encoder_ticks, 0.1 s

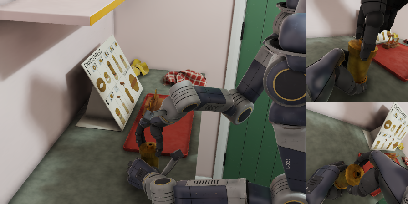R joints -28 32 -34 84 -20 -109 81, 432 62 913, 0 1 -100, 87 -49 0, 58, tips 16 9 124, 25 82 125, 7 83 125, -11 43 56, -22 42 51. L joints -3 -6 10 83 75 -57 -39, 429 58 824, 1 -79 -61, -96 17 -23, 58, tips 15 -9 124, 21 -81 125, 4 -85 125, -12 -82 122, -27 -80 109. Torso joints 639. Base. Camera 121 926 1511, 30 -85 -44, -94 -35 3
1726,2416,1656,3004,1817,813,2969,58,16,9,124,25,82,125,7,83,125,-11,43,56,-22,42,51,2014,1976,2167,2993,2903,1402,1605,58,15,-9,124,21,-81,125,4,-85,125,-12,-82,122,-27,-80,109,639,0,0,2048

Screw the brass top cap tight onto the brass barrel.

1683,2451,1691,2944,1812,752,3072,43,17,36,120,23,68,124,6,69,122,-11,43,56,-22,42,51,2014,1975,2167,2993,2906,1404,1602,43,13,-24,123,21,-75,125,4,-78,124,-12,-80,122,-28,-79,109,639,0,0,2048
